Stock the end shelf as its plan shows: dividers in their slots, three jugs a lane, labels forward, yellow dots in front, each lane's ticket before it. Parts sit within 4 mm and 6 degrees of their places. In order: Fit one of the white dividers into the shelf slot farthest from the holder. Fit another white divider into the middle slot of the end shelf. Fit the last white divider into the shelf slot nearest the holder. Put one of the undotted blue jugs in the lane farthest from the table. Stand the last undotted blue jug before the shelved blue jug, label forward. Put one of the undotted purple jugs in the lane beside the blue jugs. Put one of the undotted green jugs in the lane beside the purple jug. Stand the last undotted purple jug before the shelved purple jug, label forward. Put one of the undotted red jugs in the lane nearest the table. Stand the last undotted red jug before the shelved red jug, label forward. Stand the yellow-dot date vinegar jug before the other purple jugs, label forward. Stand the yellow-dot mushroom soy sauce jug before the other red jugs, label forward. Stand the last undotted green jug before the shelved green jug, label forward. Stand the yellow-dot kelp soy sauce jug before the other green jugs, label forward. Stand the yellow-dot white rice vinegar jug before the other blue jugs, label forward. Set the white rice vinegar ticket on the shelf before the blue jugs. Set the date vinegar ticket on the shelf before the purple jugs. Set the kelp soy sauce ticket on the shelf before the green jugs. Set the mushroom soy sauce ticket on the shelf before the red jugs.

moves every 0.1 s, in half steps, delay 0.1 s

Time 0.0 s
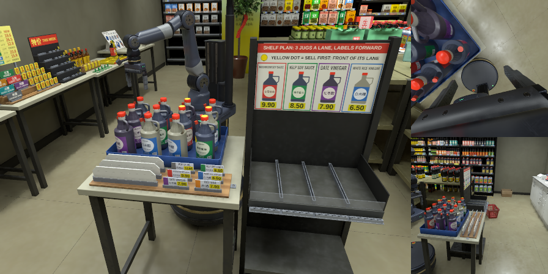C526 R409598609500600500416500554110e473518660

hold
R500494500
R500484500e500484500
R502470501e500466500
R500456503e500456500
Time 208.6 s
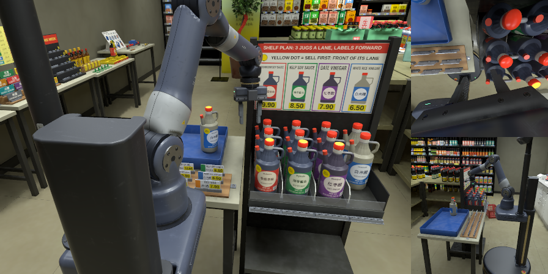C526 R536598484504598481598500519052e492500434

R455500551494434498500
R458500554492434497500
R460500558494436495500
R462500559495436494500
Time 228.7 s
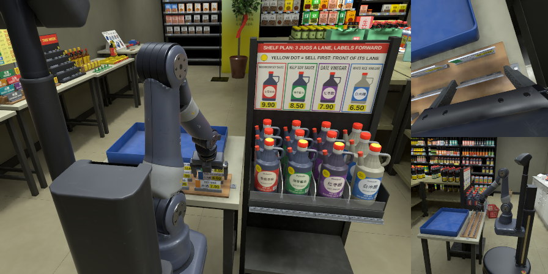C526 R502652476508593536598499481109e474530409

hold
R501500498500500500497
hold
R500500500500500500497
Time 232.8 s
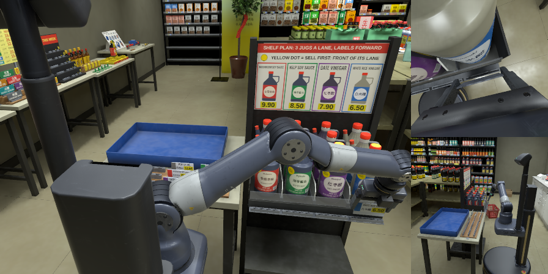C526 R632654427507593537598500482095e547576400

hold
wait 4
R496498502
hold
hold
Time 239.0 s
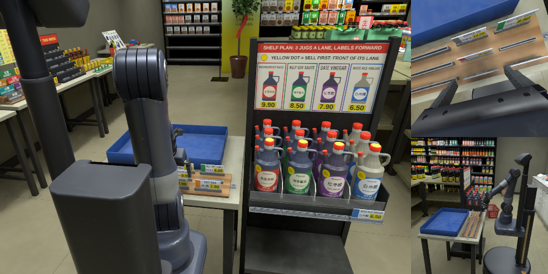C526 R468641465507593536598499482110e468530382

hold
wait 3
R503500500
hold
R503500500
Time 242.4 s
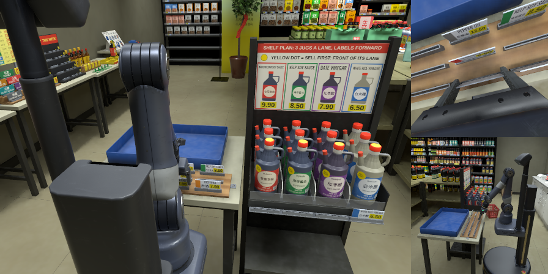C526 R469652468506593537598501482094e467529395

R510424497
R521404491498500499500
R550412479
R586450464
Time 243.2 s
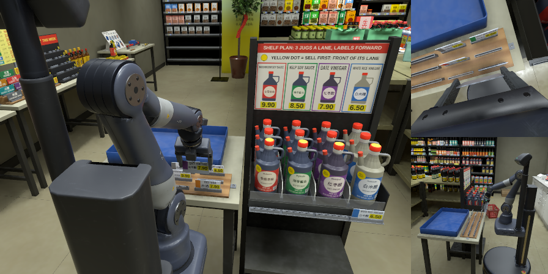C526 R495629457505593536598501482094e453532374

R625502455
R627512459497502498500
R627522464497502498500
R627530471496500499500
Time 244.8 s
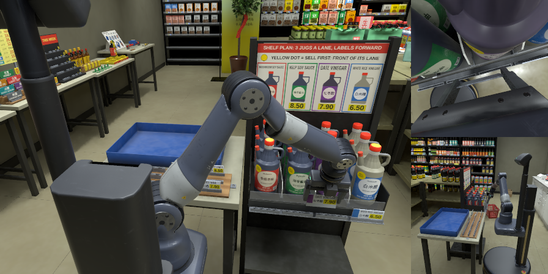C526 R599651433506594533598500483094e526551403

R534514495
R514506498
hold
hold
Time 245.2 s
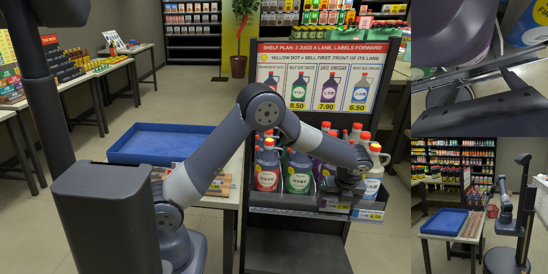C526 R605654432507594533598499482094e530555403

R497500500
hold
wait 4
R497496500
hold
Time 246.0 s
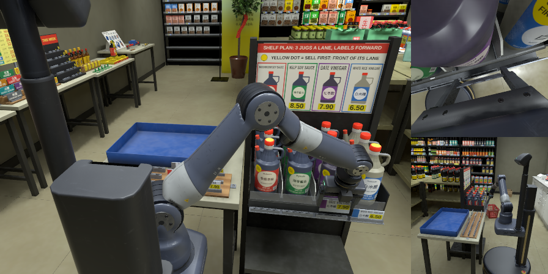C526 R605654432507594533598499482094e530554403

R497498500
hold
hold
R498512506503500500500
R499526512508502499500
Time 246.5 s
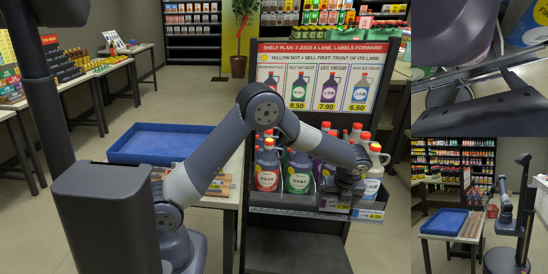C526 R605655433507594533598499482094e530555403

R497528510
R498524503
R499522502
R500520500
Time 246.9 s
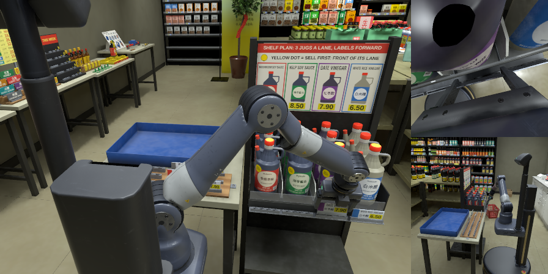C526 R605660434508593536598499481095e532557403

R498514499
hold
hold
hold
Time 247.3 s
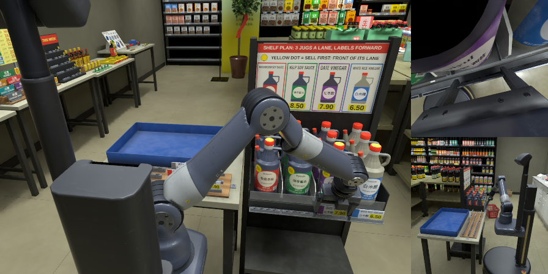C526 R605662434508593536598499481094e533558403

hold
R497502500500500500505
hold
hold
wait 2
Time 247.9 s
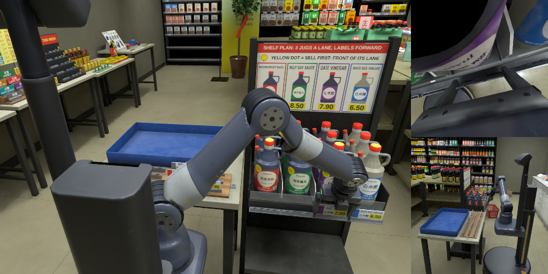C526 R605662434507593536598499481099e533558403

hold
R497490490
R496474475
R488462466
R475454470
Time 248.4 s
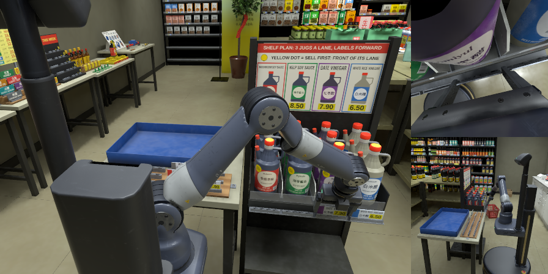C526 R604659431508593536598499481099e530555401

R449454488
R413460514
R387466529
R379472531
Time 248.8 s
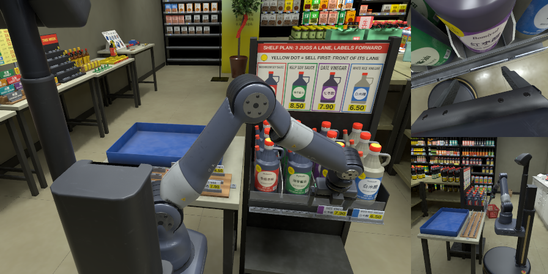C526 R590650430508593536598499481099e516543401

R375476525
R374478524
R375478523
R372478523
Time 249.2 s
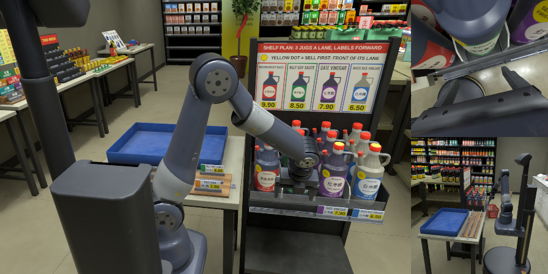C526 R563645436508593536598499481099e494533400

R375478525
R376480528
R380482536
R386486551
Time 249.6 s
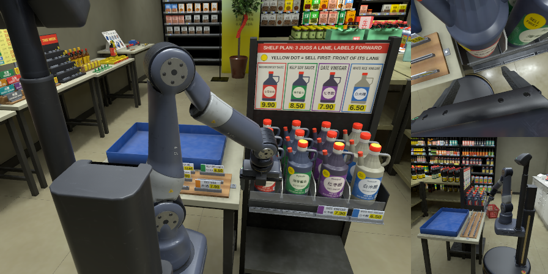C526 R536640442508593536598499481099e471529396

R395490570
R408494586
R424500601
R441506615503498502500
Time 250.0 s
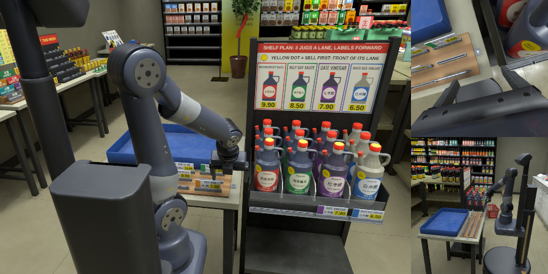C526 R514639457508593536598499481099e465529392

R457508617
R471508605
R479508586
R486506567
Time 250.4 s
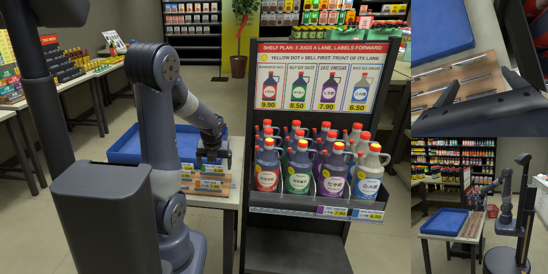C526 R505641480507593536598500482099e472530405

R492504541
R497502518
hold
R502498501
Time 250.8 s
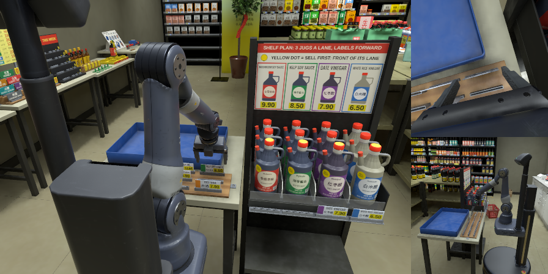C526 R503642487507593537598500482099e474530409

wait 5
R501500498
hold
R501500498
hold
hold
R502512504500500500510
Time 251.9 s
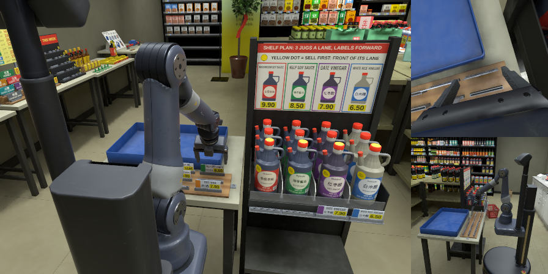C526 R504642487507593537598500482099e474530409

R504526508500502500500
R502532507
R501530506
R500530503
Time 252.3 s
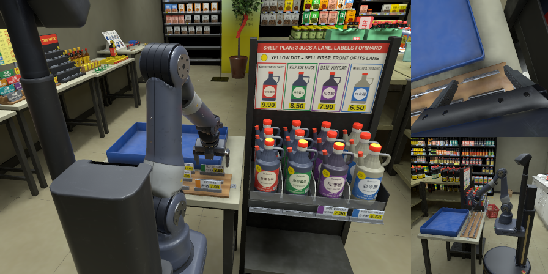C526 R504647489507593537598500481109e476532415

R500528503
R502516501
hold
hold
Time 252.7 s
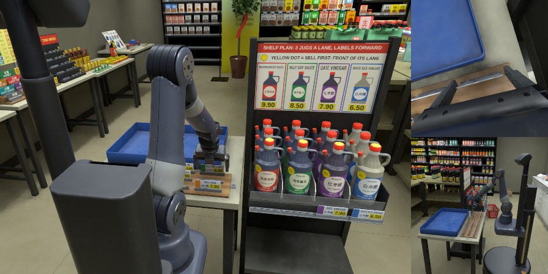C526 R504652489507593537598500481109e478533418

hold
hold
R500500500500500500497
hold
R500500500500500500497
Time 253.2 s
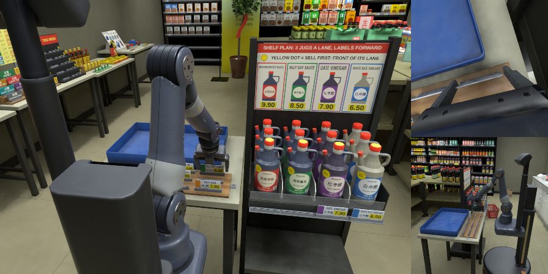C526 R504652489507593537598500481106e478533418

hold
R501498498500500500497
hold
R501500498500500500497
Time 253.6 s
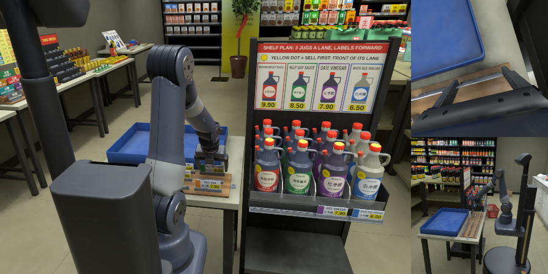C526 R504652489507593537598500481101e478533418

R498500499
R498500499500500500497
hold
R501500498500500500497
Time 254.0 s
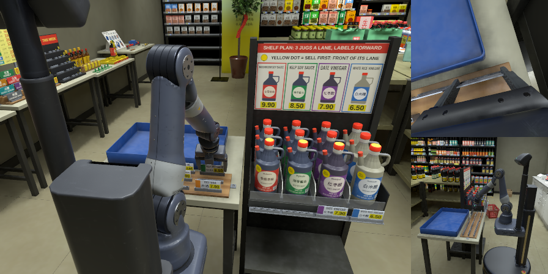C526 R504652489507593537598500481094e478533418

hold
R500484500
R500454500
R503430485
R511418458
R517432426
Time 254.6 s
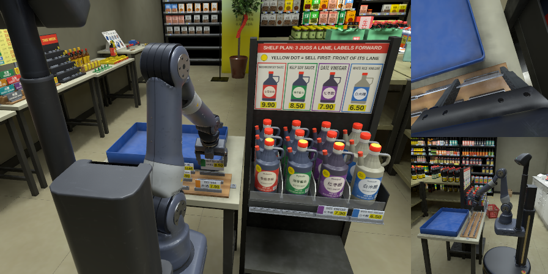C526 R505639485507593537598500481094e473530405

R524460396
R530484381
R539494378497500500500
R557502388
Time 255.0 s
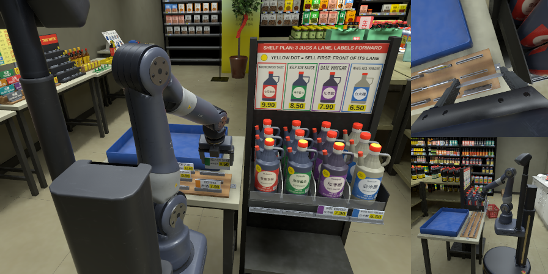C526 R510633464507593537598500481094e462529388

R577514405
R598524423
R613534444
R620540461
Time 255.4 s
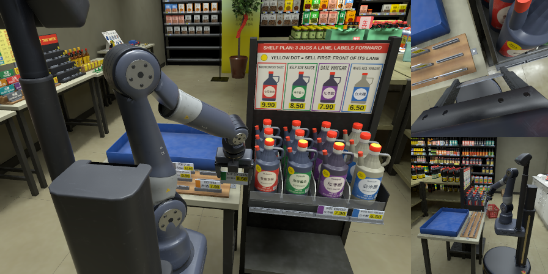C526 R528636445507593537598500481094e468529395

R622544475498500499500
R622546482
R622546485
R614544486
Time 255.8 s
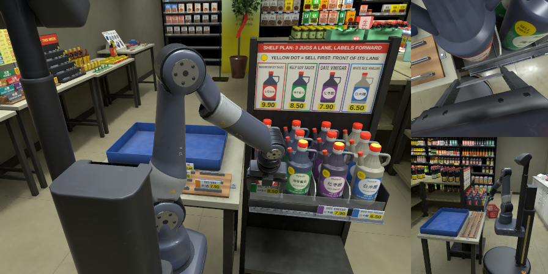C526 R557646440506593536598500482094e494533402

R601540487
R581532490
R562524493
R538516495
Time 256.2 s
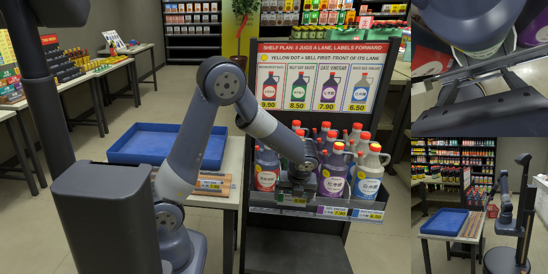C526 R574652437507593536598500482094e511541403

R516508499
hold
hold
hold
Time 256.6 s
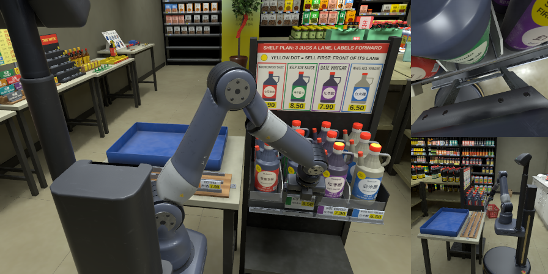C526 R577654437507593536598500481094e513542403

R500498500
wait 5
R497500500
hold
hold
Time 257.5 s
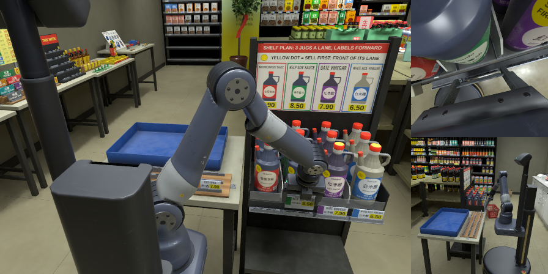C526 R577654437507593536598500481094e513542403

hold
R499510504
R500522510503500500500
R501526508
R500524503
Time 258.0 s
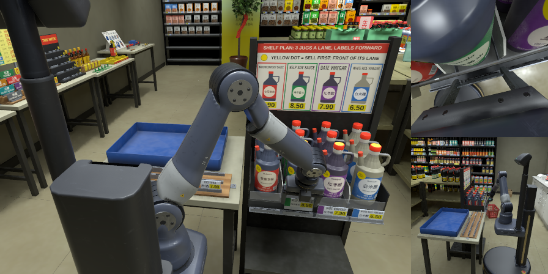C526 R578658439507593537598500481094e515543404

R497522500
R498520499
R498512499
hold
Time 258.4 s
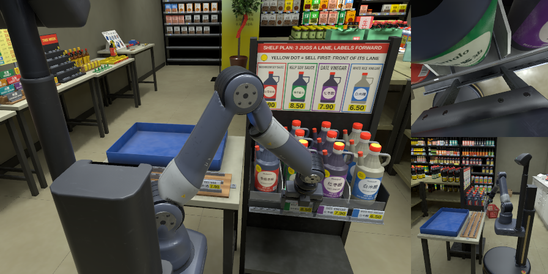C526 R577662439507592537598500481094e518545405

hold
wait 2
R500500500500500500505
hold
hold
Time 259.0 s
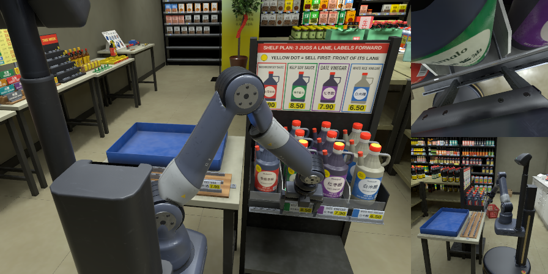C526 R578662439507592537598500481099e518545405

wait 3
R496490492
R495476476
R486464465
R473456466
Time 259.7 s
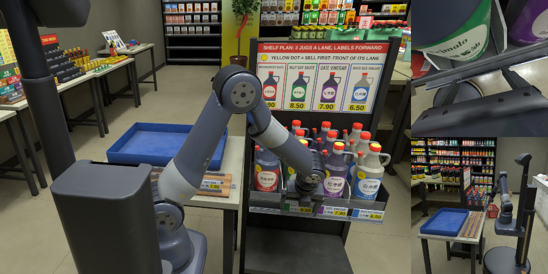C526 R576657434507592537598500481099e514542402

R446456483
R411460510
R387464529
R380466536
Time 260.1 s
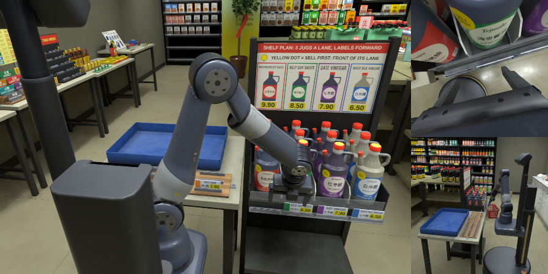C526 R559648435508592537598499481099e496534400

R379468538
R379468538
R378470542
R380476546
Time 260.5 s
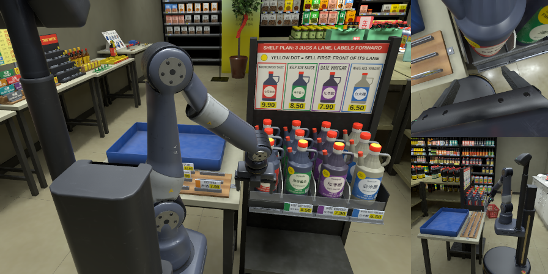C526 R532642443508593537598499481099e472529396

R381482552
R384486557
R385490560
R387496564
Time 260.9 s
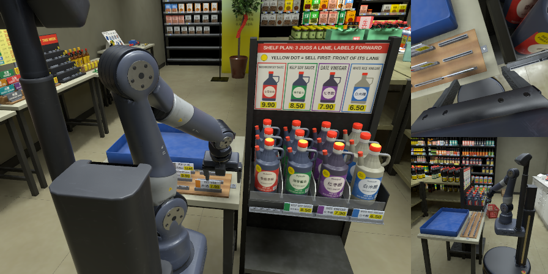C526 R506639455508593537598499481099e459530385

R389502570
R390508576
R399510575
R410510566
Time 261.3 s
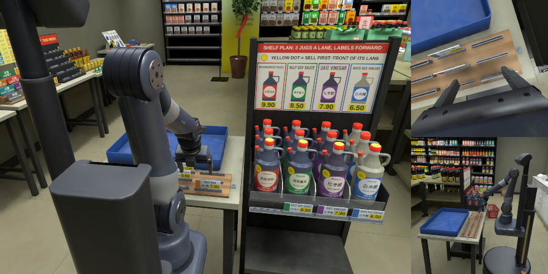C526 R483640470508593536598499481099e466529387

R426506555500498503500
R443504540
R464504526
R486502512
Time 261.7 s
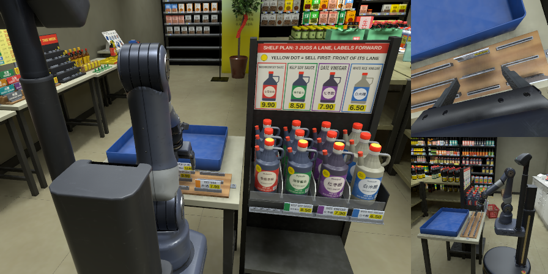C526 R471641479507593536598500482099e467529396

R498500503
hold
hold
hold
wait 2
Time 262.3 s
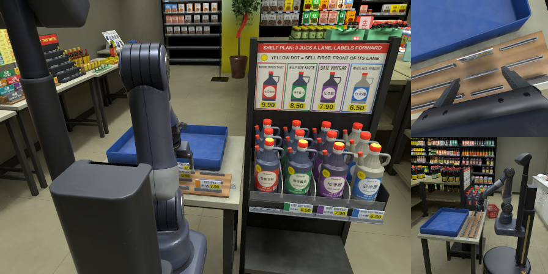C526 R470642479507593536598500482099e467529397

R503500500
hold
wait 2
R502512504500500500511
R504526508
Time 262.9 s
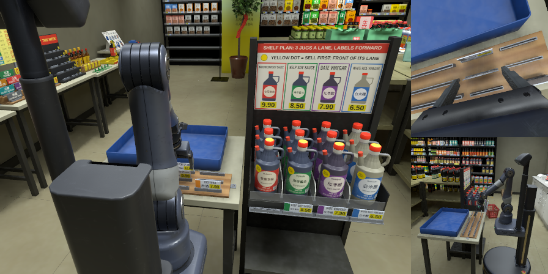C526 R470643480507593536598500482100e467529398

R504532508
R502530504
R503530502500502500500
R503528502
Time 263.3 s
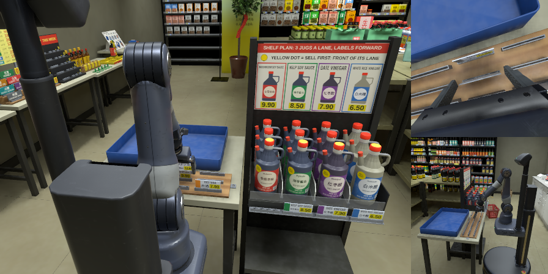C526 R471650481507593536598500481110e467530406

R502516501
R500504500
hold
hold
hold
